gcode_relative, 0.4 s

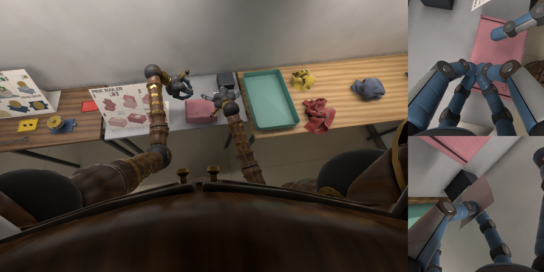R 706 -149 192, 79 4 -62, 62 2 79, 0, tips 0 -8 178, 116 0 177, 0 8 178, -120 0 176. L 720 49 200, 15 -56 -81, -54 -74 41, 4, tips 0 13 178, 12 2 178, 1 -11 178, -11 1 179. Base. Camera 93 -4 1043, 37 -2 -93, -6 -100 0

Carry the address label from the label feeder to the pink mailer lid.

T1 G91 G1 X-34.0 Y78.1 Z-6.2 A0.0 B0.1 C-1.4 S0.0
T2 G91 G1 X0.0 Y0.0 Z0.0 A0.0 B0.0 C0.0 S0.0
